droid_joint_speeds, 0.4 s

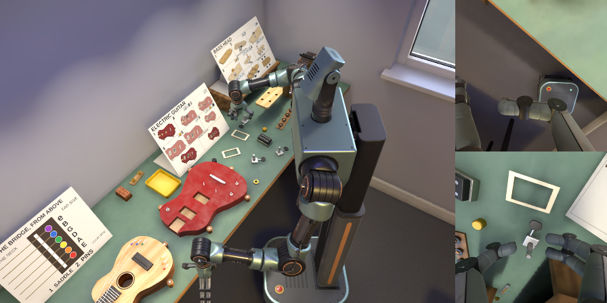R joints -15 64 90 56 -81 11, 339 -583 70, -11 -14 -98, 98 -17 -9, 40, tips 0 -29 129, 12 28 130, -12 28 130. L joints 10 16 96 16 -105 92, 465 322 62, 0 0 -100, 0 -100 0, 55, tips 0 -28 107, 12 -100 131, -12 -100 131. Torso joints 791. Base. Camera 283 937 1497, 7 -67 -74, -100 -3 -6

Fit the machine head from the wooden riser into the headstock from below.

[-0.20, 0.18, -0.12, 0.49, 0.46, 0.69, 0.68, 0.000, 0.000, 0.000, 0.000, 0.000, 0.000, 0.000, 0.000, 0.000, 0.00, 0.00, 0.00, 0.00, 0.00, 0.00, 0.56, 0.000, 0.000, 0.000, 0.000, 0.000, 0.000, 0.000, 0.000, 0.000, 0.000, 0.000, 0.000, 0.000]
